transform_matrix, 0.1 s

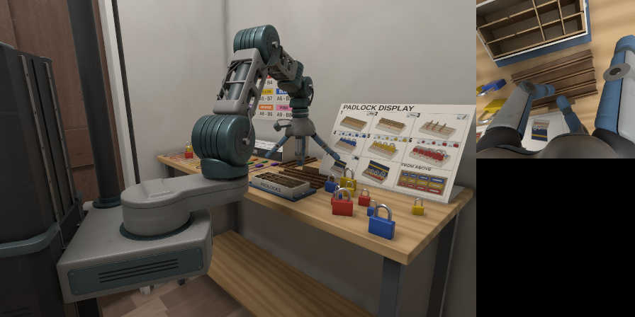R 565 292 893, 3 -1 -100, 60 80 1, 12, tips 0 -15 157, 124 0 138, 0 15 157, -124 0 138. Base. Camera 90 -571 1146, 26 94 -24, 96 -27 -4
matrix: -0.799 0.600 0.033 0.565 0.600 0.800 -0.011 0.292 -0.033 0.011 -0.999 0.893; gripper: 0.012; thumb: 0.000 -0.015 0.157; index: 0.124 0.000 0.138; middle: 0.000 0.015 0.157; ring: -0.124 0.000 0.138
base: 0.000 0.000 0.000

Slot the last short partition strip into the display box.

matrix: -0.610 0.792 0.013 0.598 0.792 0.610 -0.011 0.305 -0.017 0.004 -1.000 0.893; middle: 0.000 0.016 0.157
